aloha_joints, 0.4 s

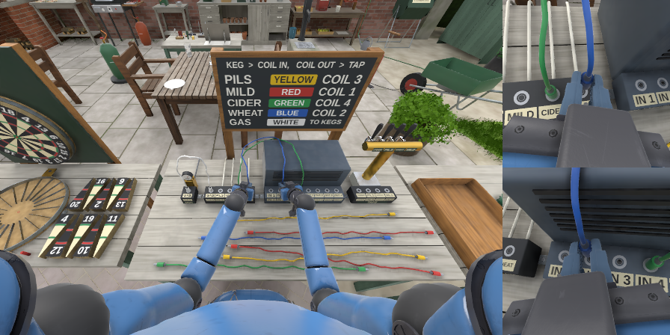R joints -2 0 97 15 -46 -19, 611 -159 124, 77 21 -60, 26 -97 0, 15. L joints -23 5 91 -9 -44 12, 611 16 125, 77 -21 -60, -26 -97 0, 15. Torso joints 796. Base. Head 0 50. Camera 107 0 877, 64 0 -77, 0 -100 0
[-0.404, 0.091, 1.588, -0.161, -0.765, 0.203, 0.16, -0.029, 0.005, 1.687, 0.262, -0.797, -0.324, 0.16, 0.796, 0.000, 0.000, 0.000, -0.001, 0.880]

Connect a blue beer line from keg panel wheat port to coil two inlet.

[-0.404, 0.094, 1.536, -0.170, -0.717, 0.214, 0.00, -0.029, 0.006, 1.638, 0.273, -0.751, -0.341, 0.00, 0.796, 0.000, 0.000, 0.000, 0.000, 0.880]
